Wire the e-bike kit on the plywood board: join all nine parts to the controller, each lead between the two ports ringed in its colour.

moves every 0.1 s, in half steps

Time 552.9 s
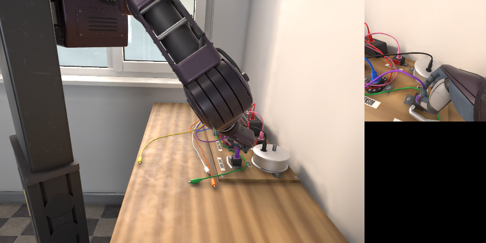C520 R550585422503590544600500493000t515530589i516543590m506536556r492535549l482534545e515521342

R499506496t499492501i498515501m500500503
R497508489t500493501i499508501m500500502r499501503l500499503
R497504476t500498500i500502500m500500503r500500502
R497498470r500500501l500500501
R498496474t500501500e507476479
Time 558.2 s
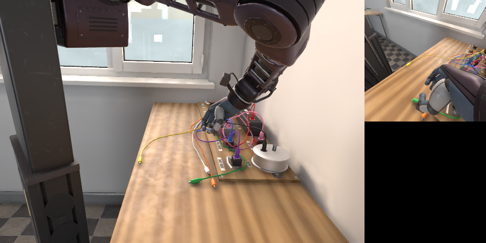C520 R519562399458586472468515593011t514523590i515556591m505537562r492534555l482533550e531488335

R507488519529484503500
R505490516523488501500e504492501
R505492512517492499500
R503494509511496499500
R501498504506498500500
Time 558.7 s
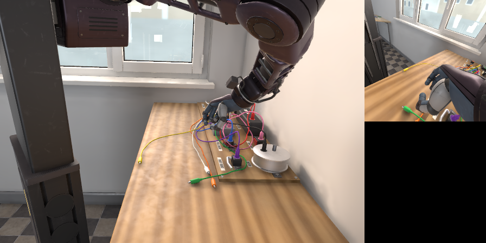C520 R520560402460590482461500592011t514523590i515556591m505537562r492534555l482533550e532488336

hold
hold
R497500501
R497514501
R497532501
R497562501
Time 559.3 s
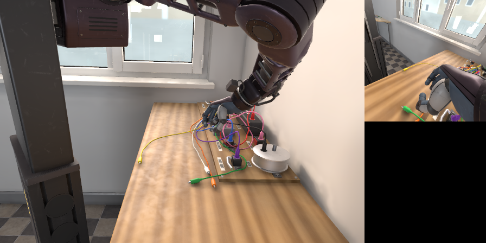C520 R520562402460590483460500592011t514523590i515556591m505537562r492534555l482533550e532489336

R499586502
R499604502
R497608501498500499500
R497596501
R497576501
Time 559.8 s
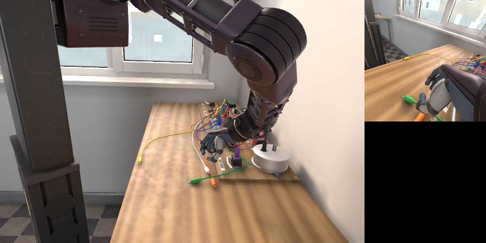C520 R520586402459589482460500592011t514523590i515556591m505537562r492534555l482533550e531504344

R497552501
R499530502
R500514500
hold
hold
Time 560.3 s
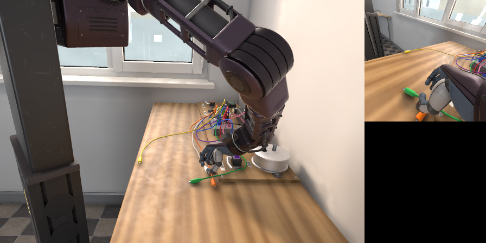C520 R520593402460590482460500592011t514523590i515556591m505537562r492534555l482533550e529509347

hold
R490506497
R482516492500502500500
R469528486500504500500
R464536482500504500500
R469536486500504500500
